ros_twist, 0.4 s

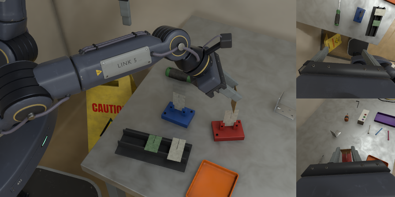R 685 217 1043, 68 21 -70, 32 -95 2, 35. L 399 325 1167, 0 0 -100, 0 -100 0, 110. Camera 670 -367 1663, -22 61 -76, 96 29 -4

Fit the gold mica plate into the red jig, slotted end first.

right_twist: {linear: {x: 0.002, y: 0.003, z: -0.016}, angular: {x: 0.01, y: -0.02, z: 0.00}}
right_gripper: {position: 0.000}
left_twist: {linear: {x: 0.000, y: 0.000, z: 0.000}, angular: {x: 0.00, y: 0.00, z: 0.00}}
left_gripper: {position: 0.110}
